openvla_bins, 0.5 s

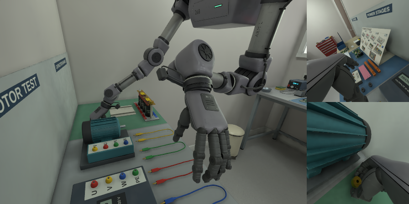R -315 163 839, -2 92 39, -76 23 -60, 31, tips 15 24 124, 23 70 125, 5 70 126, -11 40 66, -27 37 59. L 74 113 313, -21 92 32, -26 -37 89, 96, tips 15 12 123, 26 -105 124, 5 -106 125, -16 -106 122, -40 -102 103. Base. Camera 499, 2 -92 -39

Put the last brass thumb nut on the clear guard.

128 128 128 128 128 128 17 129 147 121 127 119 125 128 119 124 128 128 126 128 128 127 128 128 128 128 128 128 255 128 128 128 128 128 128 128 128 128 128 128 128 128 128 128 128 128 128
